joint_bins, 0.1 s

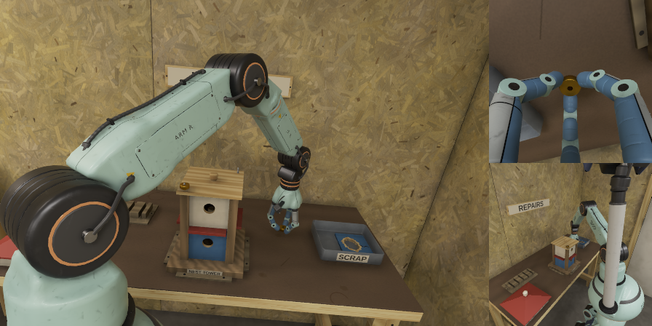R joints 38 52 78 7 44 -77, 456 -375 79, 1 -1 -100, 83 56 0, 20, tips 0 -18 146, 15 9 146, -16 9 146. Torso joints 280. Base. Camera -339 -224 610, 93 -1 -37, 3 -100 9

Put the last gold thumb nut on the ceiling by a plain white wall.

128 119 129 127 137 105 9 128 128 128 128 128 128 128 128 128 128 128 128 128
